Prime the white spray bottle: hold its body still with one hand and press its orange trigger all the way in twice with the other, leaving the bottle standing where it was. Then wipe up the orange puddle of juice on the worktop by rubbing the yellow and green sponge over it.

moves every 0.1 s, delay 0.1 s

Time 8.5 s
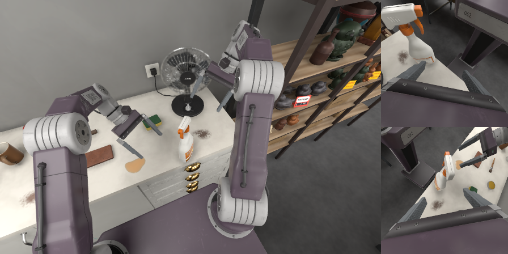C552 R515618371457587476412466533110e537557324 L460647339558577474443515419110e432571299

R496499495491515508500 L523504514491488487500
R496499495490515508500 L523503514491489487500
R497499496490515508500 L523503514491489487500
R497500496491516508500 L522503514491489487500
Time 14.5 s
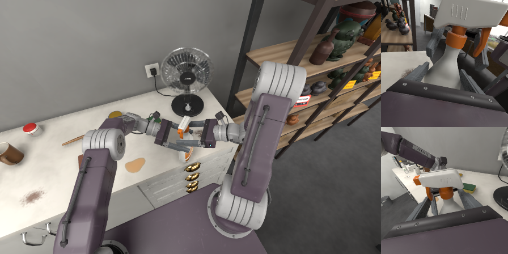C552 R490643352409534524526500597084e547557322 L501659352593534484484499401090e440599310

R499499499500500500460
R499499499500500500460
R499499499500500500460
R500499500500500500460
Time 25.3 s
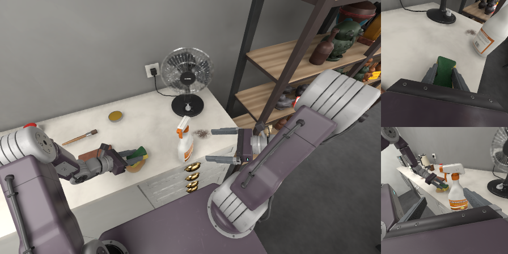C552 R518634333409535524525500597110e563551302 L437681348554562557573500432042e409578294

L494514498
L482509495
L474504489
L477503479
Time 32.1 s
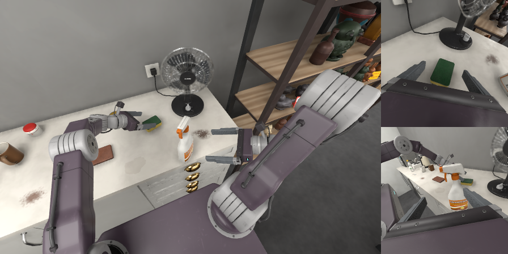C552 R518634332409534524525500597110e563551302 L442673398553561558573501432110e422596307

L490474487
L494484492
L497492496
hold
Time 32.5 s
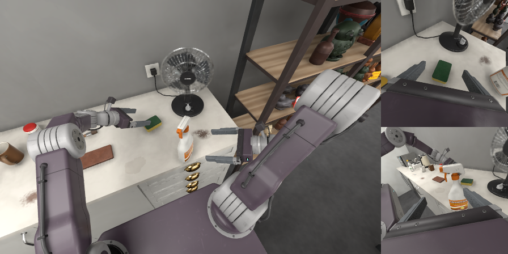C552 R518634333409534524525500597110e563551302 L438661393553561558573501432110e420585303

hold
hold
hold
hold
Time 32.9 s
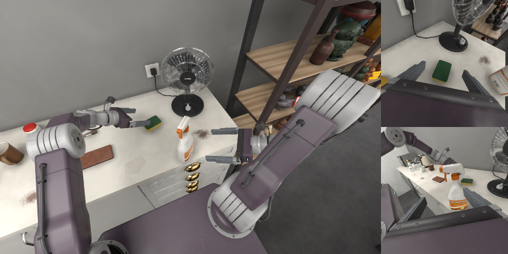C552 R518634333409535524525500597110e563551302 L438661393554562558573500432110e420585303

hold
hold
hold
hold
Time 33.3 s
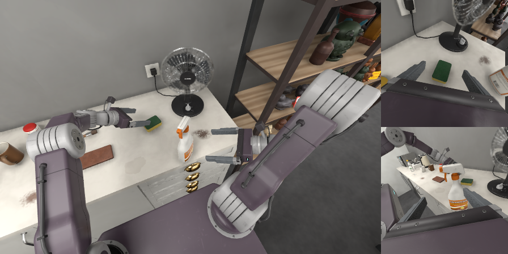C552 R518634333409535524525500597110e563551302 L438661393554562558573500432110e420585303

hold
hold
hold
hold
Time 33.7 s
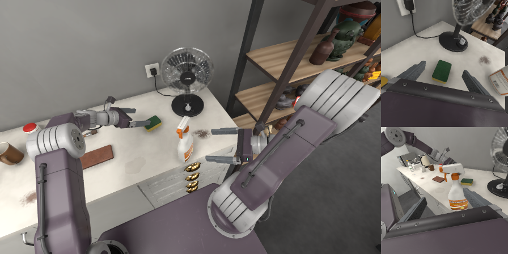C552 R518634333409535524525500597110e563551302 L438661393554562558573500432110e420585303

hold
hold
hold
hold
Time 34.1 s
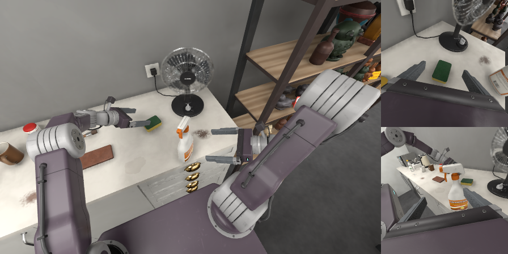C552 R518634333409535524525500597110e563551302 L438661393554562558573500432110e420585303

done
